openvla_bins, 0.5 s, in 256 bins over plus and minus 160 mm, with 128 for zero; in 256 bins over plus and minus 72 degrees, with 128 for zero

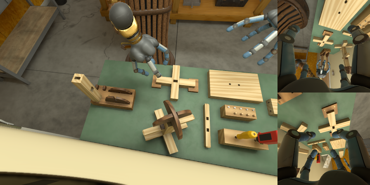R 82 -121 663, 51 50 70, 84 -47 -27, 82, tips 0 -51 179, 52 0 179, 0 50 179, -50 1 178. L 507 -221 638, -50 44 74, 72 69 7, 195, tips 0 110 179, 110 0 179, 0 -110 179, -110 0 179. Base. Camera 802, -8 -41 -91

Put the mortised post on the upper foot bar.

105 130 111 130 131 131 106 128 128 128 128 128 128 128 128 128 128 128 128 128 128 128 128 128 128 255 128 128 128 128 128 128 128 128 128 128 128 128 128 128 128
